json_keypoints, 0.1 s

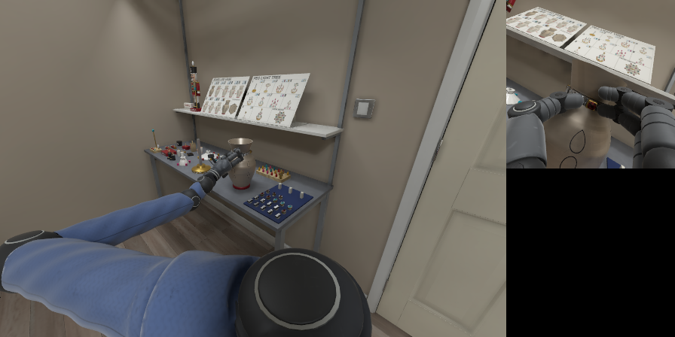R 471 -987 969, -15 -95 28, -89 25 37, 21, tips 0 -23 159, 15 21 160, -15 21 160. Base. Head -72 22. Camera 84 -94 1284, 28 -88 -38, -95 -31 0
{"arm": {"points": [489.3, -873.6, 935.6, 489.4, -992.5, 961.6, 452.7, -982.1, 976.9], "thumb": [0.0, -22.6, 158.7], "index": [15.2, 20.6, 160.1], "middle": [-15.2, 21.5, 160.1]}, "base": [0.0, 0.0, 0.000], "head": [-1.259, 0.390]}

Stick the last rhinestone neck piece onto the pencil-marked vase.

{"arm": {"points": [490.6, -875.9, 935.9, 489.9, -994.8, 962.2, 453.0, -983.9, 977.9], "thumb": [0.0, -22.4, 158.7], "index": [15.2, 20.8, 160.3], "middle": [-15.2, 20.8, 160.4]}, "head": [-1.258, 0.390]}
